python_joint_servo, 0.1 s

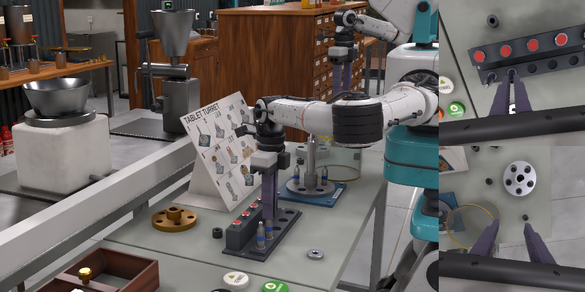R joints 118 73 -94 117 -71 106 -118, 358 -335 249, 0 0 -100, -26 -97 0, 54. L joints 110 81 -116 124 89 -83 40, 352 361 83, 0 0 -100, -4 -100 0, 9. Torso joints 341. Base. Camera -76 1468 614, 43 -85 -29, -89 -45 -2
right.servo_j([2.066, 1.266, -1.643, 2.046, -1.248, 1.858, -2.059])
right.gripper.move(0.054)
left.servo_j([1.912, 1.413, -2.025, 2.156, 1.546, -1.441, 0.697])
left.gripper.move(0.009)
torso.move(0.341)
base.move(0.000, 0.000, 0.000)

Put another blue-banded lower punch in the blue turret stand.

left.servo_j([1.920, 1.415, -2.016, 2.157, 1.556, -1.455, 0.696])
left.gripper.move(0.000)
